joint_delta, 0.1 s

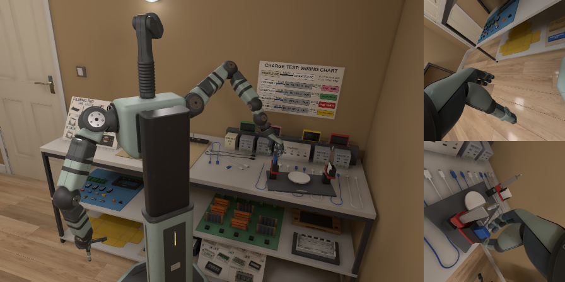R joints 149 55 -109 118 -21 12 35, -124 -592 957, -7 12 -99, -65 -76 -5, 22, tips 13 22 105, 20 57 106, 5 57 106, -8 34 55. L joints 154 146 -44 65 -26 -1 -131, 167 303 528, 1 -2 -100, -100 0 -1, 81, tips 13 10 103, 18 -89 104, 3 -90 105, -11 -90 102. Torso joints 783. Base. Camera -1066 455 1620, 75 -52 -40, -56 -83 3

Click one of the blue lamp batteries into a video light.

R510514456545416593490501t500499500i500500500m500500500r500500500 L500500500499500500500500t500500500
